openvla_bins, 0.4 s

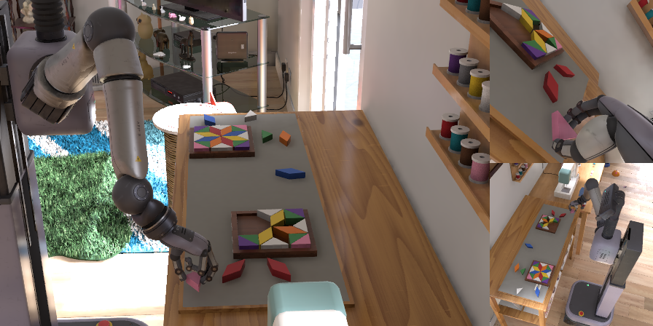R -93 207 1376, 1 90 44, 100 1 -6, 25, tips 13 19 104, 20 57 105, 5 56 105, -8 34 52. Base. Camera 839, -1 -90 -44

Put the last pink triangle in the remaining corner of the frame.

178 100 162 128 153 140 31 128 128 128 128 128 128 128 128 128 128 128 128 128 128 128
